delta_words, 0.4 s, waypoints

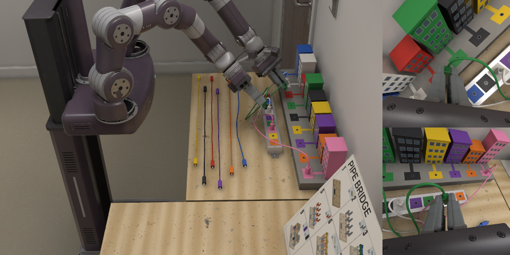R 188 915 1332, 66 63 -40, -13 -43 -89, 11. L 284 950 1483, 60 77 -23, -73 41 -55, 11. Base. Camera 1049, -3 61 79, 100 5 0

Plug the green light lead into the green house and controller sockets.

R right 14 down 33 away 20 tipaway 17 cw 11 tipright 11 close 11 L right 20 down 10 near 25 tipnear 23 ccw 2 tipleft 3 close 11 B500500500
